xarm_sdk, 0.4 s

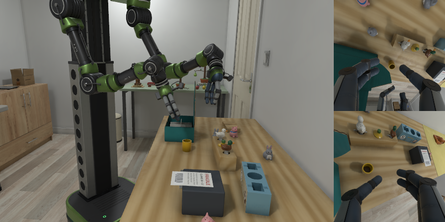R 629 -51 163, 64 -15 -75, 43 -75 51, 32, tips 0 -25 146, 12 24 146, -12 24 147. L 690 127 210, 4 -22 -98, 79 -59 16, 43, tips 0 31 146, 12 -30 146, -12 -30 146. Base. Camera 1256 -781 423, -66 71 -24, 73 68 1
right.set_servo_cartesian([629.0, -51.1, 162.6, 145.7, -24.6, 45.6])
right.set_gripper_position(213)
right.move_thumb(0.0, -24.7, 145.5)
right.move_index(11.5, 24.1, 146.4)
right.move_middle(-11.5, 23.9, 146.8)
left.set_servo_cartesian([689.7, 127.0, 209.9, 170.4, 8.4, 51.8])
left.set_gripper_position(292)
left.move_thumb(0.0, 30.7, 145.6)
left.move_index(11.5, -29.6, 146.5)
left.move_middle(-11.5, -29.8, 146.4)
base.move(0.0, 0.0, 0.0)

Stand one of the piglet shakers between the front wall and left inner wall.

right.set_servo_cartesian([629.9, -51.0, 161.9, 145.8, -24.6, 45.6])
right.set_gripper_position(212)
right.move_thumb(0.0, -24.2, 145.5)
right.move_index(11.5, 24.2, 146.7)
right.move_middle(-11.5, 23.4, 146.7)
left.set_servo_cartesian([690.6, 127.1, 209.1, 170.6, 8.4, 51.8])
left.set_gripper_position(293)
left.move_thumb(0.0, 30.5, 145.6)
left.move_index(11.5, -30.2, 147.0)
left.move_middle(-11.5, -29.2, 146.9)
base.move(49.1, -63.2, 0.1)
